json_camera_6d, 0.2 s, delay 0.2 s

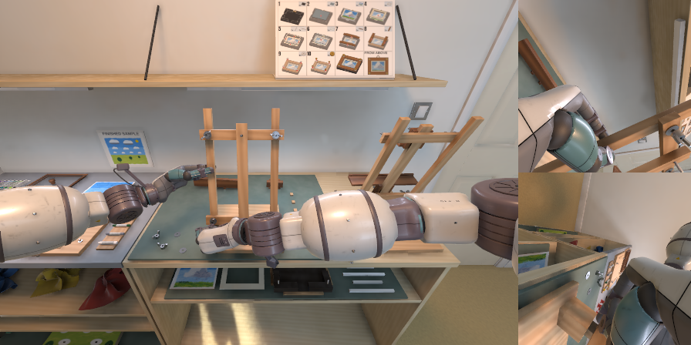R -145 178 662, -29 -7 96, -92 30 -25, 0, tips 30 53 100, 26 58 153, 8 54 93. L -159 -9 660, 98 -20 -5, 0 25 -97, 1, tips 22 -44 153, 24 -74 155, 9 -56 79. Base. Head 0 30. Camera 1444, 0 -87 -50
{"right": {"position": [-0.145, 0.178, 0.662], "rotation": [0.274, 0.950, 0.152, -0.919, 0.305, -0.252], "gripper": 0.000, "thumb": [0.030, 0.053, 0.100], "index": [0.026, 0.058, 0.153], "middle": [0.008, 0.054, 0.093]}, "left": {"position": [-0.159, -0.009, 0.660], "rotation": [-0.210, -0.946, -0.246, 0.002, 0.251, -0.968], "gripper": 0.001, "thumb": [0.022, -0.044, 0.153], "index": [0.024, -0.074, 0.155], "middle": [0.009, -0.056, 0.079]}, "base": [0.000, 0.000, 0.000], "head": [0.001, 0.525]}

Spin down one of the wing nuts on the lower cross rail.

{"right": {"position": [-0.167, 0.163, 0.658], "rotation": [0.274, 0.949, 0.152, -0.918, 0.306, -0.252], "gripper": 0.000, "thumb": [0.030, 0.055, 0.099], "index": [0.025, 0.060, 0.154], "middle": [0.008, 0.054, 0.093]}, "left": {"position": [-0.159, -0.009, 0.660], "rotation": [-0.210, -0.946, -0.247, 0.002, 0.252, -0.968], "gripper": 0.000, "thumb": [0.026, -0.067, 0.145], "index": [0.028, -0.051, 0.147], "middle": [0.009, -0.056, 0.079]}, "base": [0.000, 0.000, 0.000], "head": [0.001, 0.525]}
